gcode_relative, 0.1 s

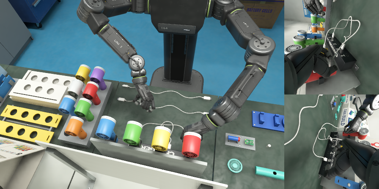R 589 -78 899, 58 -28 -76, 43 90 -1, 30, tips 13 10 91, 13 69 91, 6 36 62, -8 33 55, -18 33 50. L 717 144 907, 65 -1 -76, 1 100 -1, 0, tips 18 -34 88, 17 -43 87, 5 -37 57, -8 -33 51, -17 -34 46. Base. Camera 1002 109 1701, -51 -21 -83, -24 97 -10

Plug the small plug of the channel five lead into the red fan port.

T1 G91 G1 X-3.4 Y-5.4 Z-1.6 A0.0 B0.0 C-2.4 S30.1
T2 G91 G1 X-4.5 Y-0.1 Z2.8 A0.0 B0.0 C0.0 S24.3
T2 M100 (thumb) -1.3 5.0 -0.2
T2 M100 (index) -0.7 -6.2 -0.2
T2 M100 (ring) -0.5 -0.4 1.2
M100 (base) 0.4 0.0 0.0
